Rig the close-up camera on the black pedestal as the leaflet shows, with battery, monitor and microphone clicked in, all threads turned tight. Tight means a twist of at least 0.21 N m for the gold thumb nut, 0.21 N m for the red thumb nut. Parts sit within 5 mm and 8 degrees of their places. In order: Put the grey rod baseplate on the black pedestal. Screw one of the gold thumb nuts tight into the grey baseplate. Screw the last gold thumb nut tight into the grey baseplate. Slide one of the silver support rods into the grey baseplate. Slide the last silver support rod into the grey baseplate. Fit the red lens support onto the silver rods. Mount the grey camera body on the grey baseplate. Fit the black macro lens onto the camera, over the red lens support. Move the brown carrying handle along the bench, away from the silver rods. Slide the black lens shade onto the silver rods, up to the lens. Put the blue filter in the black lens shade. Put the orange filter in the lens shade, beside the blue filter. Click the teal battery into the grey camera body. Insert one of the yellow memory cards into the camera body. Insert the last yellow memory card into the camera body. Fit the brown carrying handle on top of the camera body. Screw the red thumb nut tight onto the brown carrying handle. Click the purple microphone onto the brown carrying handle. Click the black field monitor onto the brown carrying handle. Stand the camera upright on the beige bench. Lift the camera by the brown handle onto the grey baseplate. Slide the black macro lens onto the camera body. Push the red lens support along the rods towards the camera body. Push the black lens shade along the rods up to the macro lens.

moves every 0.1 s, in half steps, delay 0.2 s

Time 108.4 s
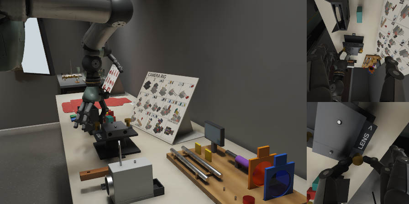C512 R443577525498600498421497439022t500479644i523578645m500519646r477581644e478477468 L447533590516588456594500534126t500576645i523426647m500426647r477426647e361450614

R501498498499608497500e499504502
R501498498499608497500e498498503
R503500499499608497500e498498503
R504500498499608497500e498496503
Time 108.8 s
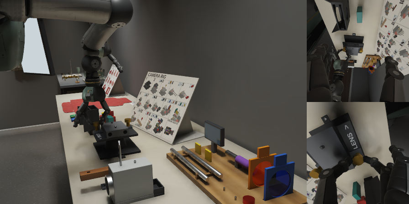C512 R443577525498600498401499516022t500479644i523578645m500519646r477579644e478477468 L447533590516588456594500534126t500576645i523426647m500426647r477426647e360451614

R504498498499608497500e499500502
R504500498500606496500e498496503
R504500498500608496500e498498503
R505498496499606497500e499500502
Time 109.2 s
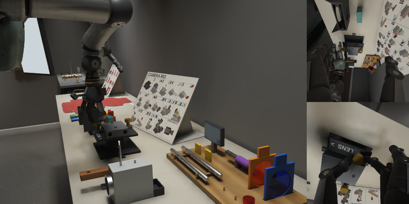C512 R442577525498600498444501583022t500479644i523578645m500519646r477579645e478476469 L447533590516588456594500534126t500576645i523426647m500426647r477426647e361451614

R507500497499608497500e499502502
R506500494499608497500
R506498494499608497500e501520494
R506500494497600498500e497502505
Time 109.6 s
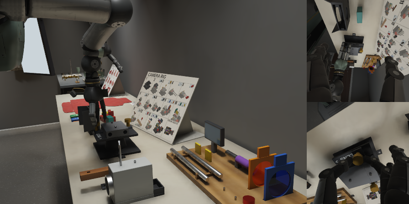C512 R442577525498600499522502597022t500479644i523578645m500519646r477579645e478478468 L447533590516588456594500534126t500576645i523426647m500426647r477426647e361450614

R504500493498564499500e498494503
R505498491498522499500e500498500
R505500491498504499500e498496503
hold
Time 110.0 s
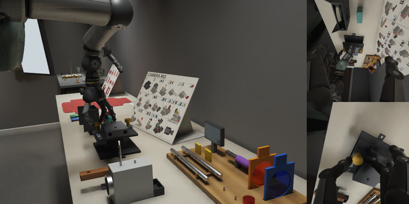C512 R442578526498600498565502576022t500479644i523578645m500519646r477579645e478478468 L447533590516588456594500534126t500576645i523426647m500426647r477426647e361450614

hold
R499498497500500500500
hold
R500498496
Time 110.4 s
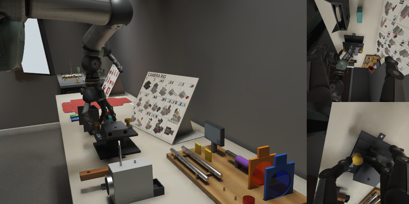C512 R442577526498600498565502576022t500479644i523578645m500519646r477579645e478478468 L447533590516588456594500534126t500576645i523426647m500426647r477426647e361450614

hold
R499498497500500500500
hold
hold
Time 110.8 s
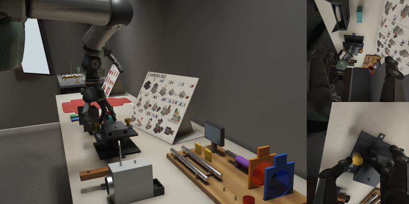C512 R442577526498600498566502575022t500479644i523578645m500518646r477579645e478478468 L447533590516588456594500534126t500576645i523426647m500426647r477426647e361450614

hold
Rm500484494r500499501
R501498494500498500500t500505499m500492498r500499500
R505500491498490499500t500499500m500500501r500500499
R505500491498452499500m500501500r500501500
R502500492500414500500r500501500
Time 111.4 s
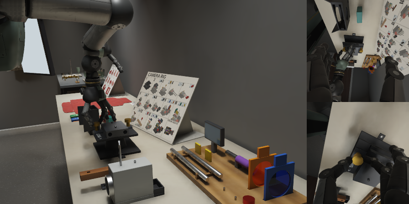C512 R442577526498600498563502578024t500478645i523578645m500519647r477578645e478478468 L447533590516588456594500534126t500576645i523426647m500426647r477426647e360450614

R499498495501398503500t500500499m500500499e495470509
R498498496501394503500t500498500i500502499m500501500r500501499
R497498498502392501500t500497500m500502499e491464515
R497498498502390501500m500502499
